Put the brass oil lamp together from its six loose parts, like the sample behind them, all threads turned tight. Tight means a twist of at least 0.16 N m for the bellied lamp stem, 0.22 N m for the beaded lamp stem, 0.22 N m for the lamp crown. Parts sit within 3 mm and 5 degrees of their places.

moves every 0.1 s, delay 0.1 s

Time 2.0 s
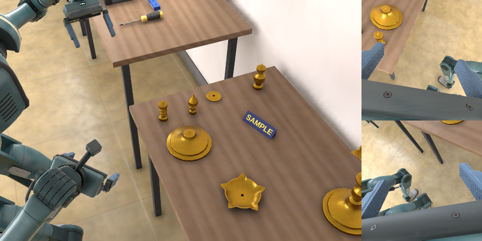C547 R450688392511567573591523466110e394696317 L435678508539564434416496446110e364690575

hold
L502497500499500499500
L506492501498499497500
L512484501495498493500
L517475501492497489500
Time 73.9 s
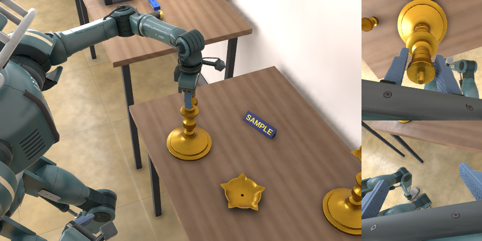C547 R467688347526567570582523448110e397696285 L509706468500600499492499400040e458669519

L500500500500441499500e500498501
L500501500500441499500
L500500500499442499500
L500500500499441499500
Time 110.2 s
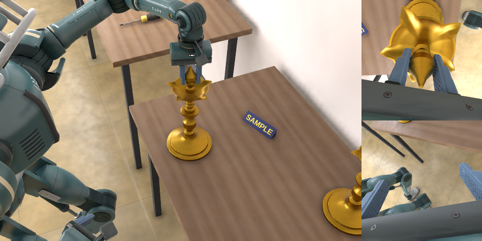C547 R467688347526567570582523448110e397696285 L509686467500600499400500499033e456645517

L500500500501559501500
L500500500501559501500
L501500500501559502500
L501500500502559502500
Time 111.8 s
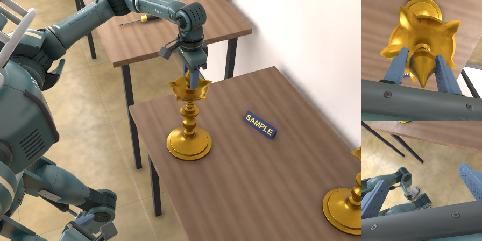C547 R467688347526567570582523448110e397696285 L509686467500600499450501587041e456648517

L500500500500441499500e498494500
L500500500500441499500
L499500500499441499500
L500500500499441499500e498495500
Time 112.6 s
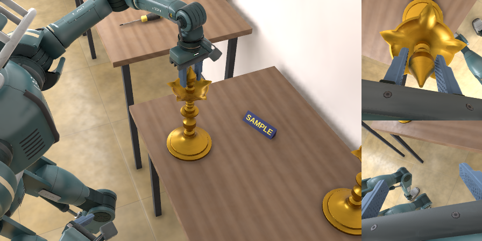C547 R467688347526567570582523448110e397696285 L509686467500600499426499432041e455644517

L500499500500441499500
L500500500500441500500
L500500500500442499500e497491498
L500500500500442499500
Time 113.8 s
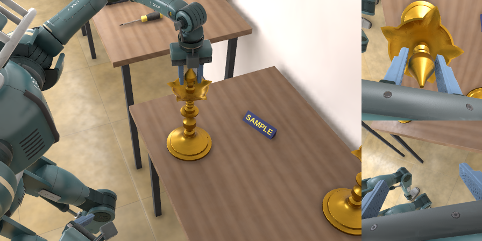C547 R467688347526567570582523448110e397696285 L509686467500600499597500524041e452634515

L500500500500556501500
L500500500500560501500
L500500500500559502500
L500500500500559502500
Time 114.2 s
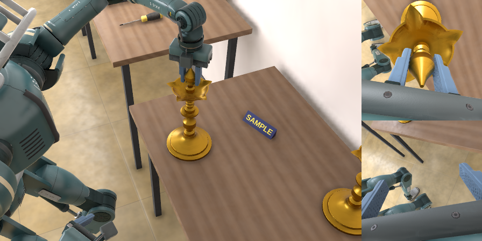C547 R467688347526567570582523448110e397696285 L510686467501600499590499457033e453637516

L499500500501558501500e502504500
L499500500501558501500
L499500500501559501500
L500500500501559501500
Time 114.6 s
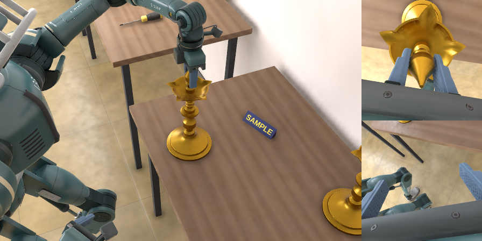C547 R467689347526567570582523448110e397696285 L510686467500600498523498403033e454640517

L500500500501560501500
L500500500501559501500
L500500500501559500500e501504501
L500500500500559500500
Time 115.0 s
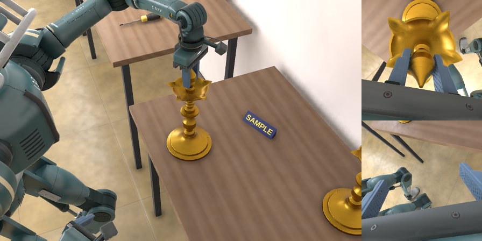C547 R467688347526567570582523448110e397696285 L510686467499600499438499421033e455644517

L500500500500559501500
L500500500500560501500
L500500500500559501500e501503500
L500500500500559501500
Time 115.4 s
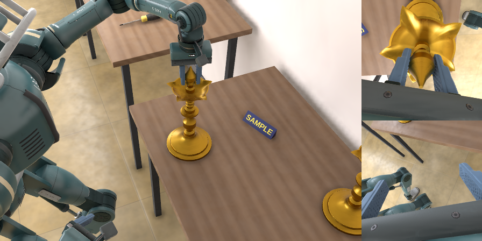C547 R467688347526567570582523448110e397696285 L509686467500600499400500499033e456646517

L500500500501558501500
L500500500501559501500
L500500500501560502500
L501500500502559501500e503501497
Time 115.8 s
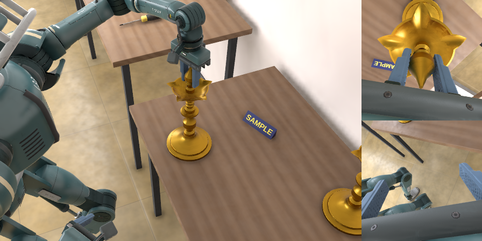C547 R467688347526567570582523448110e397696285 L509686467501600498438502578033e456648518

L501500500502559501500
L501499500501555500500
L501499500501535500500
hold
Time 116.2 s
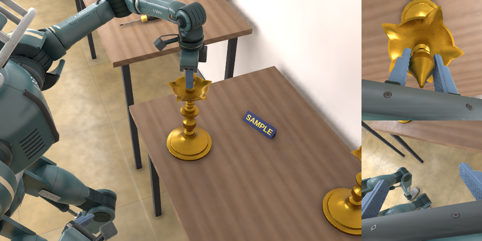C547 R467688347526567570582523448110e397696285 L509686468500600498519502598033e457650518

hold
hold
L501499499501475499510
L501499499501450499508
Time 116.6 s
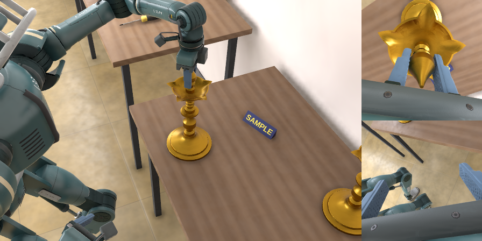C547 R467688347526567570582523448110e397696285 L509686468499600498530502595033e457650518

L500500500500441499500e498494500
L500500500500441499500
L500500500500441500500
L500500500500441500500e498492499
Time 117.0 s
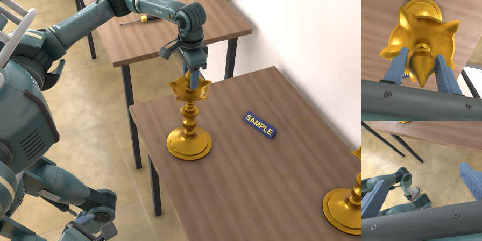C547 R467688347526567570582523448110e397696285 L509686467500600499451501587041e457648517

L500500501500441499500
L500500500500442499500
L500501500499441499500
L500500500500441499500
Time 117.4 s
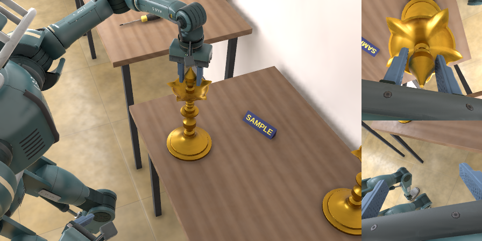C547 R467688347526567570582523448110e397696285 L509686467500600499401500516041e456646517

L500500500500441499500e498493499
L500500500500441499500
L500500500500442499500
L500500500500441499500e497493499
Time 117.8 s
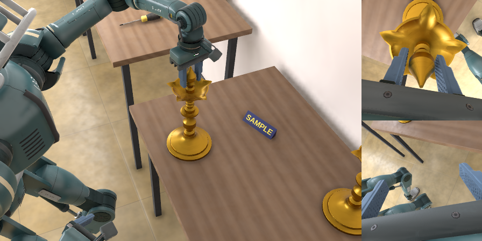C547 R467688347526567570582523448110e397696285 L509686467500600499426499433041e455643517

L500500500500441499500
L499499500499441499500
L500500500499441499500
L500500501500442499500e498491498
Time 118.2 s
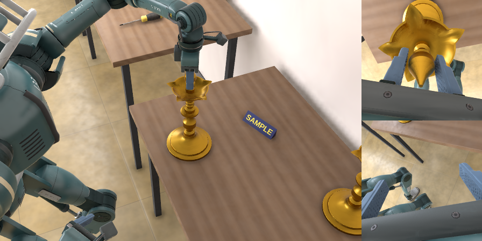C547 R467688347526567570582523448110e397696285 L509686467500600499507499400041e454641517

L500500500500442500500
L500500500500441499500
L500501501500441499500
L500500500500441499500e497491497
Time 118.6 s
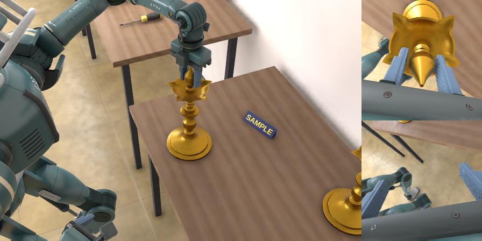C547 R467688347526567570582523448110e397696285 L509686467500600499582499443041e453638516

L500500500500441500500
L500499500500450500460
L500500500500491500500
L500500500500535500500
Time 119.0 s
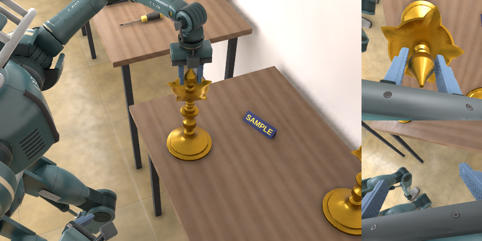C547 R467688347526567570582523448110e397696285 L509686467500600499597501524036e452635515

L500500500500555501500e501505502
L500500500500559501500
L499500499500560501500
L499500500500560501500
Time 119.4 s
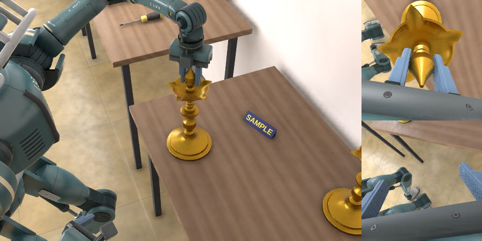C547 R467688347526567570582523448110e397696285 L510686467500600499590499457033e453637516

L499500500501559502500
L499500500501559502500
L499500500501559501500e502504500
L499500500501559501500
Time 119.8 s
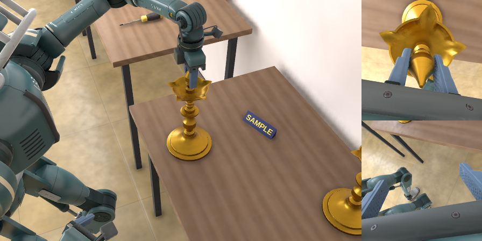C547 R468688347526567570582523448110e397696285 L510686467500600498522498402033e454641517

L499500500501559501500
L499500500501559501500
L499500500501559501500
L500500500500559501500e501504501
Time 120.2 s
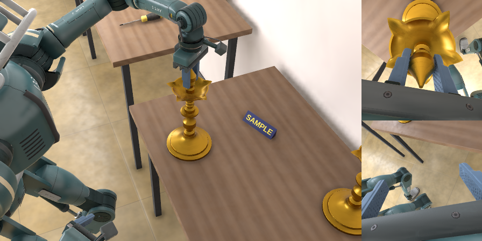C547 R467688347526567570582523448110e397696285 L510686467500600499438499422033e455643517

L500500500500559501500
L500500500500559501500
L500500501500559501500
L500500501500559502500
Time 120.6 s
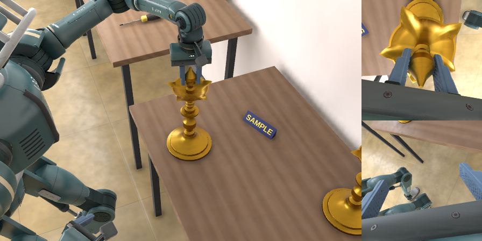C547 R467688347526567570582523448110e397696285 L509687467501600499400501500033e456646517

L500500500501559502500e502502498
L500500500501559501500
L500500500501559501500
L501499500502559501500
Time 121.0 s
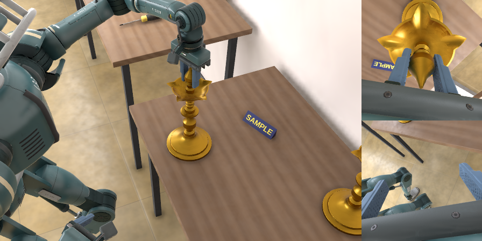C547 R467688347526567570582523448110e397696285 L509687467501600498438502578033e456648518

L501499500502559501500
L501500500501555500500
L501499500501535500500
hold
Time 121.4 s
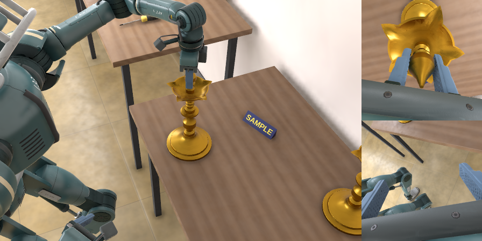C547 R467688347526567570582523448110e397696285 L509687468500600498520502598033e457651518

hold
hold
L501499499501475499510e499494499
L501499499501450499508
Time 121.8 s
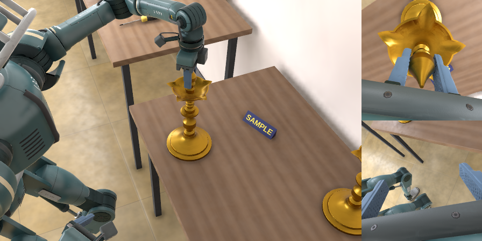C547 R467688347526567570582523448110e397696285 L509687468499600498530502595033e457651518

L501500500500441499500
L500501501500441499500e498494500
L500500501500441499500
L500499499500442499500
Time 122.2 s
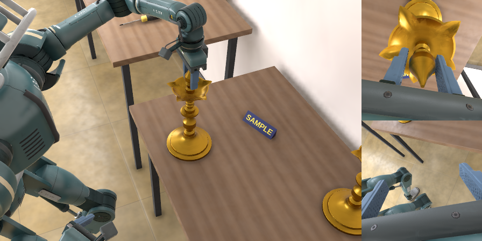C547 R467688347526567570582523448110e397696285 L509687468500600499451501587041e457648518

L500500500500442499500
L500500500500441499500e497492500
L500500500499441499500
L500500500499441499500
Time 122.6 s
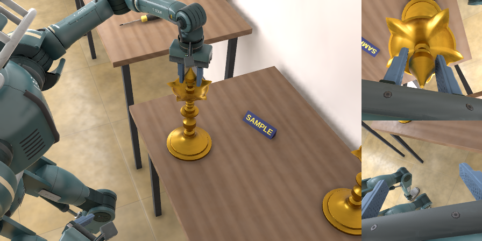C547 R467688347526567570582523448110e397696285 L509687467500600499401500516041e456646517

L500501501500441500500
L500500500500441500500
L499499500500441499500e497491499
L499500500500441499500
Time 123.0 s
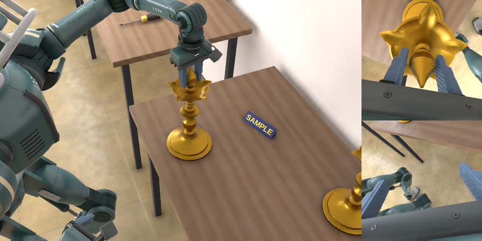C547 R467688347526567570582523448110e397696285 L509687467499600499426499433041e455644517

L500500500500441499500
L501500500500441499500
L500500500500441499500
L500500500500441499500e496491499
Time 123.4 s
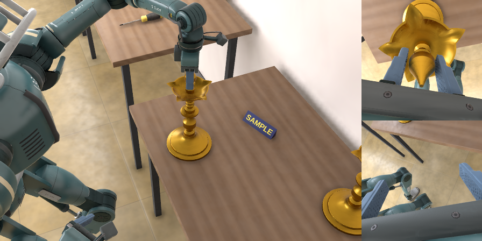C547 R467688347526567570582523448110e397696285 L509687467500600499506499400041e454641517

L500500500500442499500
L500500500500441499500
L499500500500441499500
L500500500500442499500e497491498
